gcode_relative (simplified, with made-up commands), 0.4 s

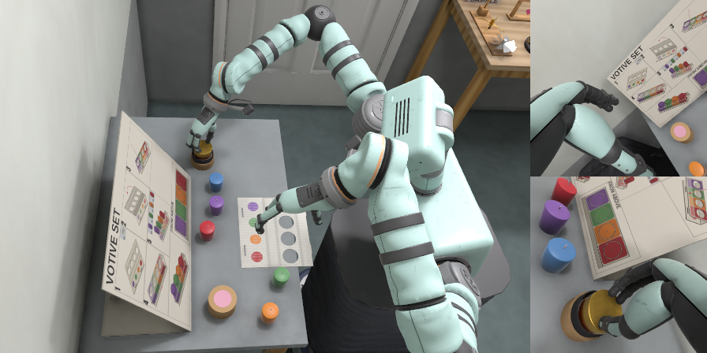R 544 -301 874, 0 -1 -100, 79 61 -1, 24, tips 11 20 104, 20 57 105, 5 57 105. L 431 131 1194, 0 0 -100, -100 0 0, 81, tips 13 10 103, 18 -89 104, 3 -90 105. Camera 611 512 1881, -18 -56 -81, -98 14 12

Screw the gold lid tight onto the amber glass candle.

T1 G91 G1 X0.6 Y0.3 Z0.0 A0.0 B-0.2 C-40.6 S18.7
T1 M100 (thumb) -0.3 -2.8 1.2
T1 M100 (index) 0.0 0.6 -0.6
T1 M100 (middle) 0.0 1.1 0.6
T2 G91 G1 X0.7 Y0.2 Z-0.3
